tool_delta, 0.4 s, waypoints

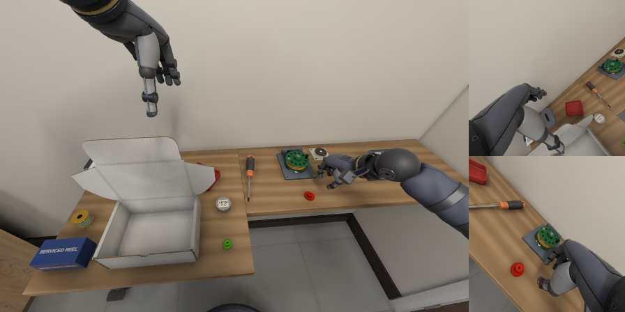R 299 476 375, -2 100 6, -32 -6 94, 16, tips 15 25 124, 15 68 125, 7 44 74, -10 41 66, -21 39 59. L -124 144 310, 0 100 0, -6 0 -100, 96, tips 15 12 123, 21 -106 124, 4 -106 125, -13 -107 122, -28 -104 102. Base. Camera 538, 0 70 72, 100 0 0

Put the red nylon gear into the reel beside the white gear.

R546493534500501499501t500500500i500500500m500500499r500500500l500499499 L500500500
